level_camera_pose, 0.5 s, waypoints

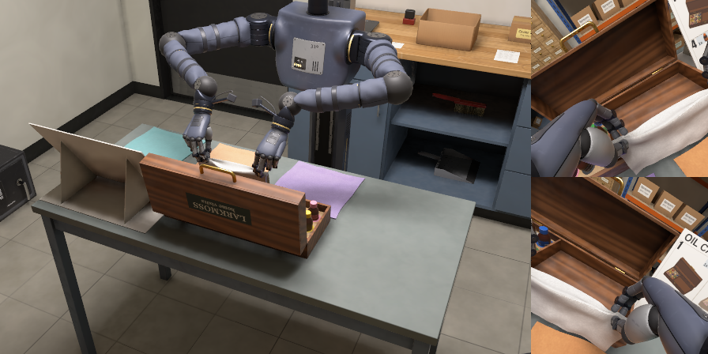R -202 951 1541, 15 98 -9, -43 -1 -90, 3, tips 15 41 123, 23 59 125, 6 58 124, -10 43 56, -22 42 51. L -27 952 1458, -16 98 5, 43 2 90, 4, tips 15 -39 123, 23 -58 124, 6 -59 125, -11 -43 56, -22 -42 51. Base. Camera 1885, -1 56 83, 100 1 0
R449738635515598491457499410003t500500500i500500500m500500500r500500500l500500500 L493738614484598505543502590004t500500500i500500500m500500500r500500500l500500500 B500500500

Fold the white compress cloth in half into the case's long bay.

R445742627515598491457498410000t502515494i500493498m500494498 L489742606483598506543502590000t502486494i499508497m500508496r501500500
